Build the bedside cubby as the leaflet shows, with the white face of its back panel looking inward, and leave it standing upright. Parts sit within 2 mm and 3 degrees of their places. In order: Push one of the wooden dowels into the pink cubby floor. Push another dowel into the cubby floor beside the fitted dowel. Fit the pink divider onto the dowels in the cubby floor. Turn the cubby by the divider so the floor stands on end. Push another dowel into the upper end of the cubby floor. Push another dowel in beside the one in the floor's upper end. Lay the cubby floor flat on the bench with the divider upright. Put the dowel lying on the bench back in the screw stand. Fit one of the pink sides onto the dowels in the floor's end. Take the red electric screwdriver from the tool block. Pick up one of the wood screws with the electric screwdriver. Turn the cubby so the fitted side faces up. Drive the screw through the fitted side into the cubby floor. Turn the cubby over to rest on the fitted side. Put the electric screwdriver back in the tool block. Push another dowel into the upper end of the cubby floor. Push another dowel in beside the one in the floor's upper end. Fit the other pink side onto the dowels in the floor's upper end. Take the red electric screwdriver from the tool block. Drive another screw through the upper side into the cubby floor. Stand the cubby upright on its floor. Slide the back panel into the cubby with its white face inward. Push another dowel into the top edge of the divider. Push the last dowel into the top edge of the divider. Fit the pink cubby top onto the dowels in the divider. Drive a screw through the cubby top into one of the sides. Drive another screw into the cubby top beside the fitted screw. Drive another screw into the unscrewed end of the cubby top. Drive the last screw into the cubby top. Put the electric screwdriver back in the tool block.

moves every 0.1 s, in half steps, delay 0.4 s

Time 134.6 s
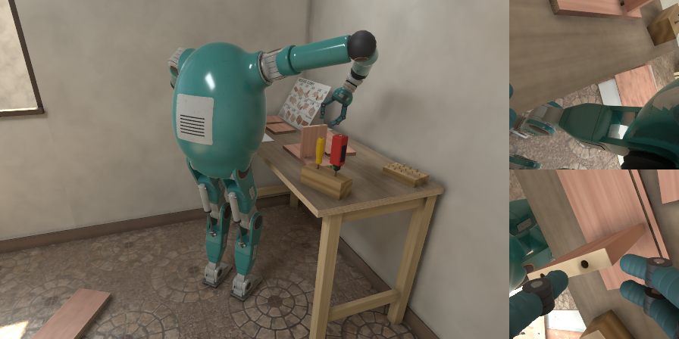C524 R580592590454589504588546493040t500471646i512528647m488528647e584512522 L502611642546561435490431428111t500565646i512436647m488437647e400569698

L585470428509492525500t500494500i500511500m500512500
L581468424511492524500t500493500i500511500m500511500
L577466421512490521500t500492500i500511500m500511500
L573466419512490521500t500492500i500512500m500512500
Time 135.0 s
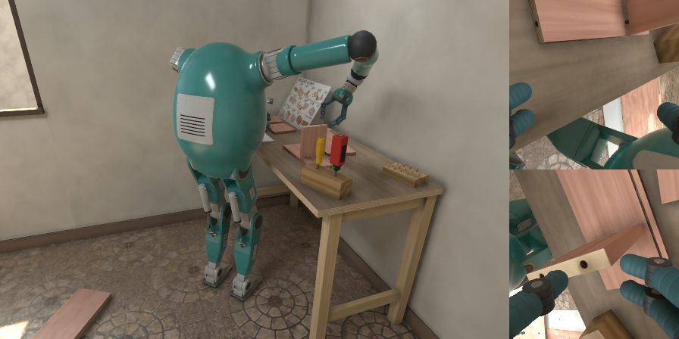C524 R580592590454589504588546493040t500471646i512528647m488528647e584512522 L523606629536571439506433426091t500557646i512449647m488449647e432566700

L570466418511490519500t500491500i500512500m500512500
L569468419513490518500t500491500i500512500m500511500
L561470426512492516500t500491500i500505500m500505500
L551474436508492514500t500489500i500505500m500504500
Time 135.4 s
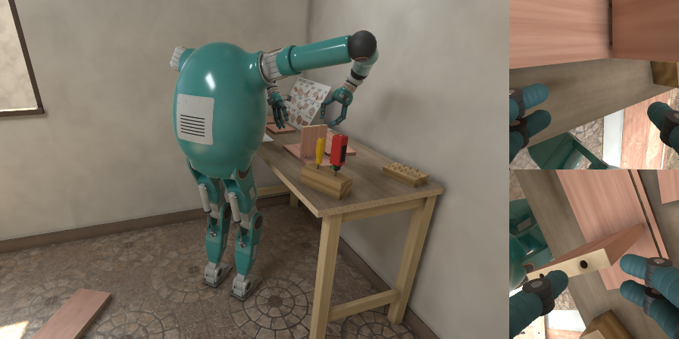C524 R580592590454589504588546493040t500471646i512528647m488528647e584512522 L538600613528580447520441422071t500549646i512460647m488461647e462556691

L538480453505494509500t500488500
L526486464506496506500t500498499i500505499m500504499
L514492480t500497500i500501500m500501500
Lt500497500
